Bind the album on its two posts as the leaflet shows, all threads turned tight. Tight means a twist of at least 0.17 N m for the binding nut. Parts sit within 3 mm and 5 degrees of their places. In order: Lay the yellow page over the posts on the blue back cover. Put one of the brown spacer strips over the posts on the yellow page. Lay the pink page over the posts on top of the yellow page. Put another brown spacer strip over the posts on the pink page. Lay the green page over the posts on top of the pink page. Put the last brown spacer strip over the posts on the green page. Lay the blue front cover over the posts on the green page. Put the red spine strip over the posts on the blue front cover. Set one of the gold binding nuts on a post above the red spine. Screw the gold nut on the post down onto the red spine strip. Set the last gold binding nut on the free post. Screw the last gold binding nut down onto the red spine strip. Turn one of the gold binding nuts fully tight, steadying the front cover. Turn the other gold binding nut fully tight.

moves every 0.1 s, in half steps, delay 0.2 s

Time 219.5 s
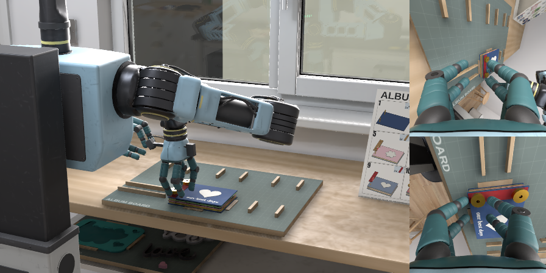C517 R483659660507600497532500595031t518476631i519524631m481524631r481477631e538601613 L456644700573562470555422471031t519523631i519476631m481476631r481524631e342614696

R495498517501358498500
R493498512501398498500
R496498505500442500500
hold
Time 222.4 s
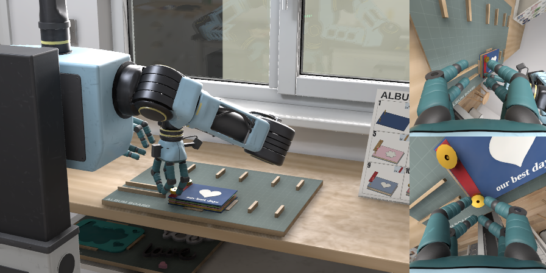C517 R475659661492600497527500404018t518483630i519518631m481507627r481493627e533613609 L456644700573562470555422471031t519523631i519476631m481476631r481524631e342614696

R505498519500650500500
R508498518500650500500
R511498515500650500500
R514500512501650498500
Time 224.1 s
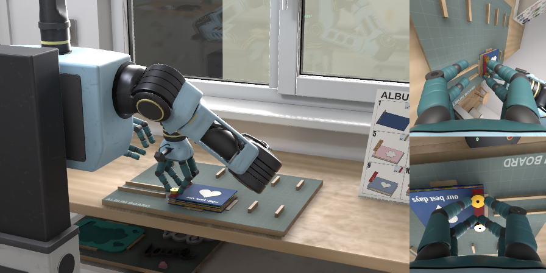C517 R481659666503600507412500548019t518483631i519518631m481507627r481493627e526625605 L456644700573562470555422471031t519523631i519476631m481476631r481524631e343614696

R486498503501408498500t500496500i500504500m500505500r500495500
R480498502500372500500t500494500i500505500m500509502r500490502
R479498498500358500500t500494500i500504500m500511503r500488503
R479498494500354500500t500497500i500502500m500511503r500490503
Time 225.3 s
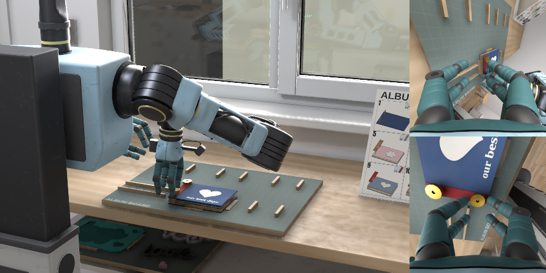C517 R475659661492600499509500400030t518477631i519523631m481523631r481477631e533613609 L456644700573562470555422471031t519523631i519476631m481476631r481524631e342614696

R508500480500352500500
R514498482500352500500
R517498485500350500500
R520498489500350500500
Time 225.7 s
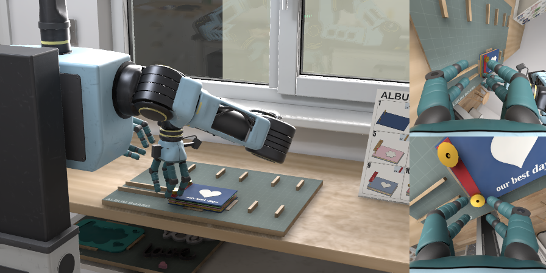C517 R476659658495600494580500440030t518477631i519523631m481524631r481477631e535609610 L456644700573562470555422471031t519523631i519476631m481476631r481524631e343614696

R522500494500350500500
R522500498501350498500
R521500502501350498500
R519498508500350500500
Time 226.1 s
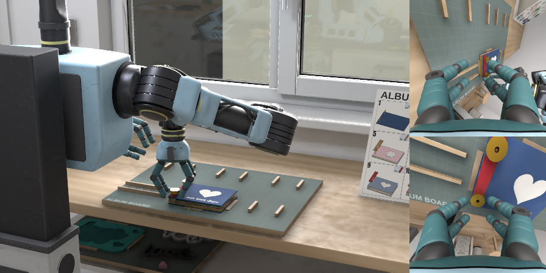C517 R480659657501600492600500509030t518477631i519523631m481524631r481477631e536606611 L456644700573562470555422471031t519523631i519476631m481476631r481524631e343614696

R517498511498352499500
R514498514498352499500
R510500517501350498500
R507498520500350500500
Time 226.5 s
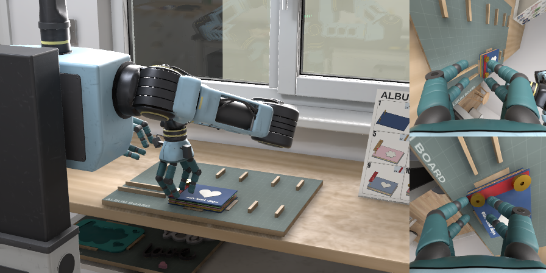C517 R483659659506600495560500580030t518477631i519523631m481524631r481477631e537602612 L456644700573562470555422471031t519523631i519476631m481476631r481524631e343614696

R502498520500350500500
R498498521500350500500
R494500519500358500500
R495500513501398498500
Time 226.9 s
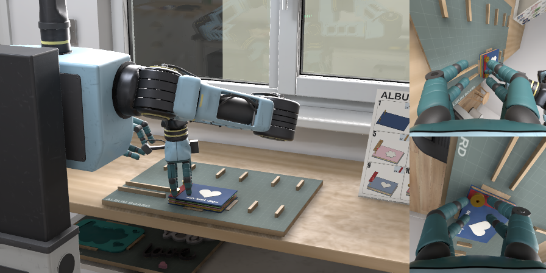C517 R484659663507600502471500596030t518477631i519523631m481524631r481477631e538599613 L456644700573562470555422471031t519523631i519476631m481476631r481524631e342614696

R496500505501442498500
hold
R498498499500494500500
hold
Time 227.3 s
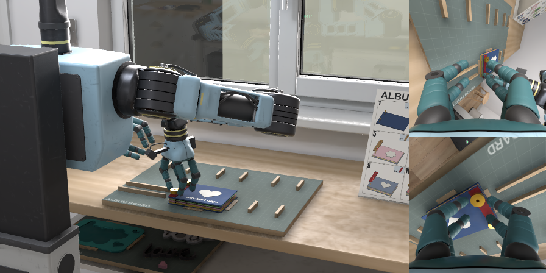C517 R483659664507600505440500580030t518477631i519523631m481524631r481477631e538598614 L456644700573562470555422471031t519523631i519476631m481476631r481524631e342614696

hold
R499500497t500505500i500495500m500495500r500504500
R499500497500508500500
R501500492500548500500
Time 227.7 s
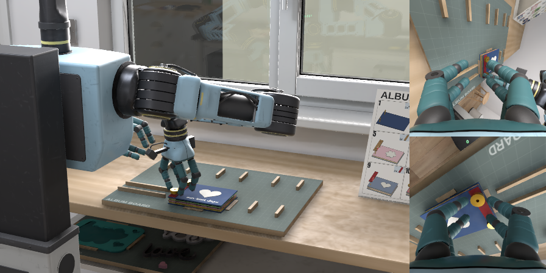C517 R483659665507600505440500580027t518479631i519522631m481522631r481478631e538597614 L456644700573562470555422471031t519523631i519476631m481476631r481524631e342614696

R503500486500592500500t500505500i500495500m500495500r500504500
R504500480500626500500t501500500r500504500
R501500477500642500500t500501500i500499500m500499500r500501500
R497500475502648501500t500503498i500495498m500496498r500503499
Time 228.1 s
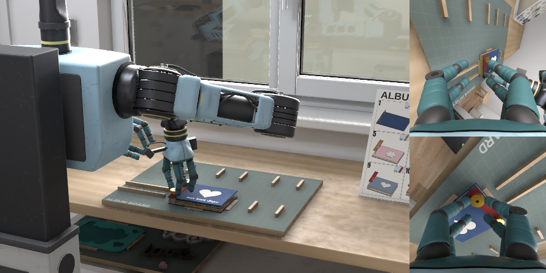C517 R484659663508600502474500597021t518481631i519518631m481517631r481482631e538599613 L456644700573562470555422471031t519523631i519476631m481476631r481524631e342614696

R495500476502650501500t500508497i500490496m500492496r500507497
R491500479500650500500t500509497i500486495m500489496r500511496
R486498481500650500500
R483498484500650500500t500508498
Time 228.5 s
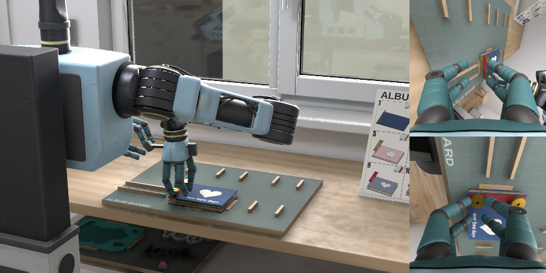C517 R483659659506600496554500584019t518483630i519518631m481511628r481488629e537602612 L456644700573562470555422471031t519523631i519476631m481476631r481524631e342614696

R479498487500650500500
R478500491500650500500e495516496
R477500497500650500500r500501500
R478500502500648500500
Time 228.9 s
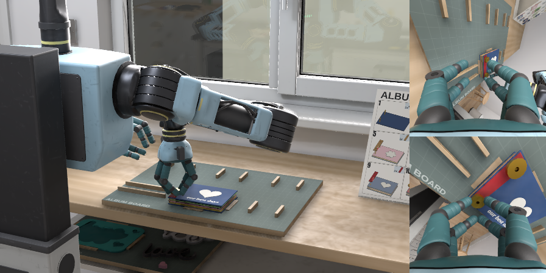C517 R479659657501600492600500506018t518483631i519518631m481507627r481492627e536606611 L456644700573562470555422471031t519523631i519476631m481476631r481524631e342614696

R478498506500648500500
R479498509500650500500
R481498514500650500500
R487500516502650501500
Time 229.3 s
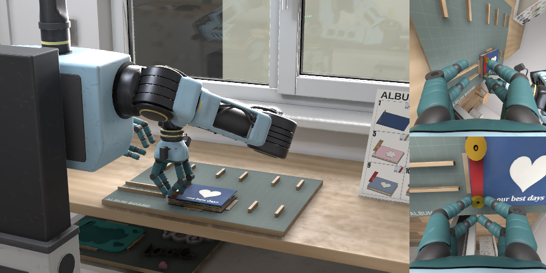C517 R477659658495600493578500438018t518483631i519518631m481507627r481492627e535609610 L456644700572562470555422471031t519523631i519476631m481476631r481524631e342615696

R490500520502650501500
R494498521502650501500
R498498521500650500500
R502498520500650500500
